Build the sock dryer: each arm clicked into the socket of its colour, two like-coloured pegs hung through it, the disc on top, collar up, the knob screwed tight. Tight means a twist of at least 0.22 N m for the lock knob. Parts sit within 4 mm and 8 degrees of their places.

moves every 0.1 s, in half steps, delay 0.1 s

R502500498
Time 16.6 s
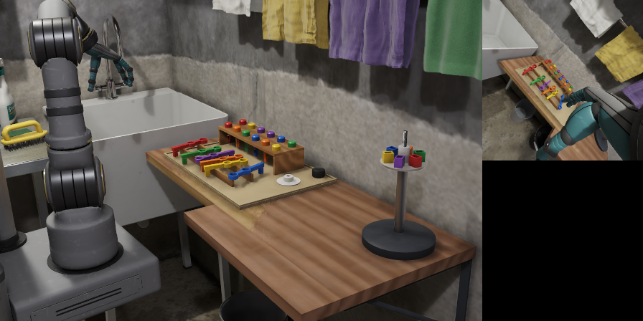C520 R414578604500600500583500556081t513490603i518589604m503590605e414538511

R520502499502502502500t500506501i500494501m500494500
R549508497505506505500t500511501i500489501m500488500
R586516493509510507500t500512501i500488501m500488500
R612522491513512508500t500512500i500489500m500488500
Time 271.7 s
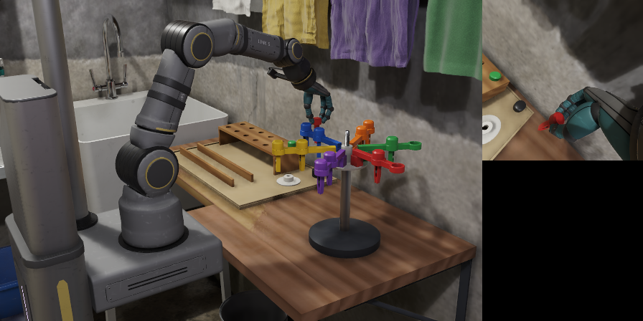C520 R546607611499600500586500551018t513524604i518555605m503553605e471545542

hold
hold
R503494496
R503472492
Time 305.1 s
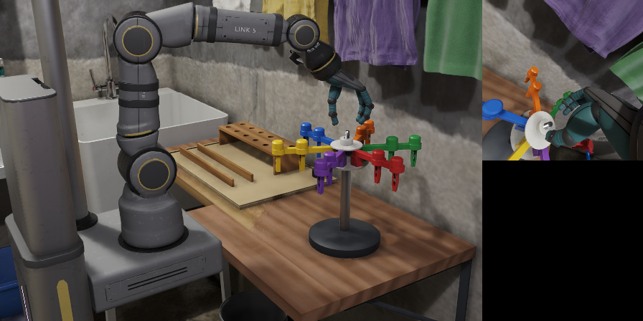C520 R553586539500600501599500517041t512513605i518566605m503566606e450538521

hold
R502500527500490500500t500497500i500503500m500503500
R500502557500480500500
R500508589500468500500
R499514609500460500500
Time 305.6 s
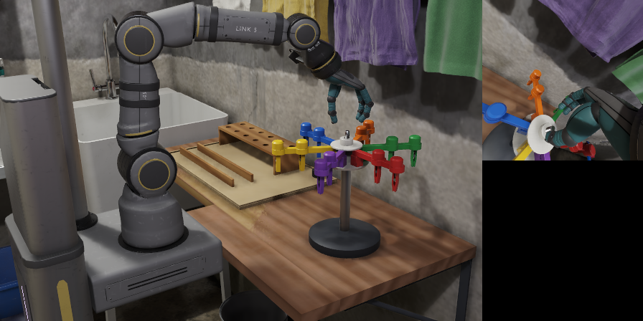C520 R553586543500600501598500522045t512511605i518568605m503568606e451538521

R498524617500456500500
R498534621500454500500
R498546619500456500500
R498554617500456498500
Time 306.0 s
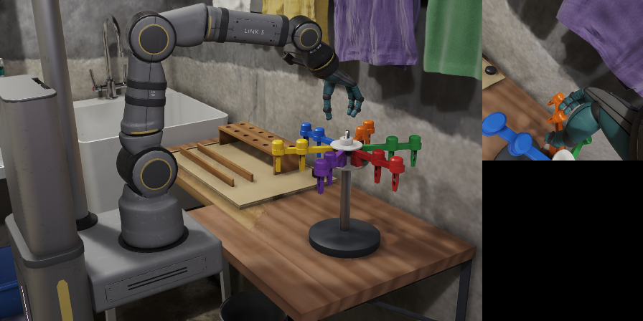C520 R552590563500600500589500546046t512510605i518569605m503569605e456538525

R499562615502458500500
R499566613502458500500
R499572609502460500500
R498574607502460498500
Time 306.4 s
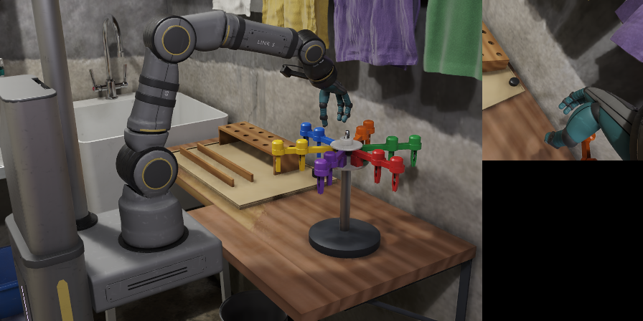C520 R552601584500600500574500568046t512510605i518569605m503569605e465541532

R498578605500462500500
R498578603500462500500
R498580603500462500500
R499580601502462500500
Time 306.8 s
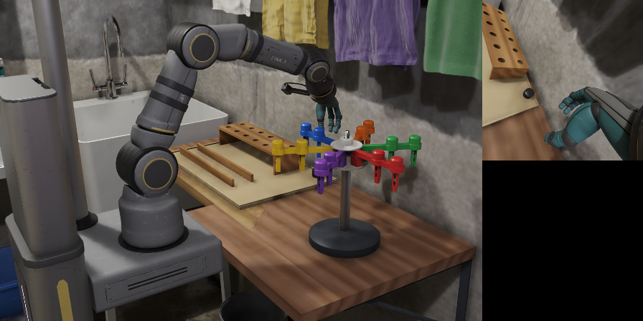C520 R551614603500600499555501583047t512510605i518569605m503569605e475546540

R499580601502462498500
R499582599502462498500
R499582595502464500500
R498582587502468500500
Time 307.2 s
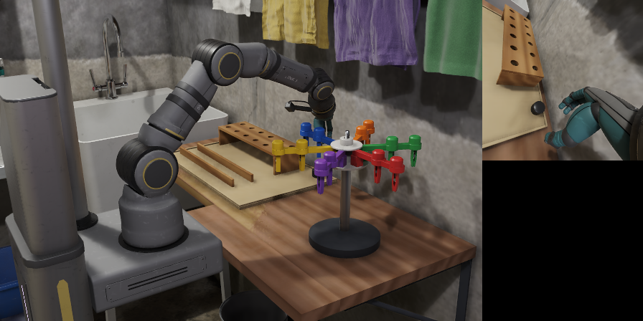C520 R551629621500600500534500594047t512510605i518569605m503569605e487557549

R498580562502478500500
R499574534500486498500
R500548512
hold
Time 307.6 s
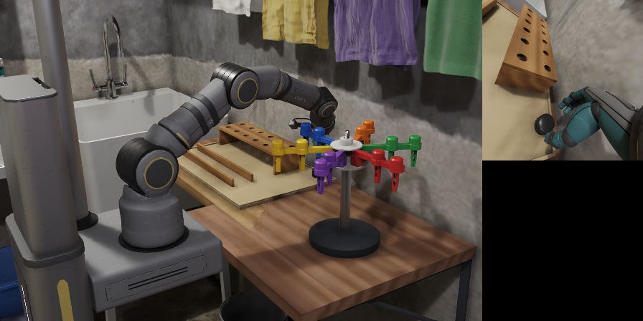C520 R551643633500600500519500598047t512510605i518569605m503569605e494571556

R500504500
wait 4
R500498498
hold
hold
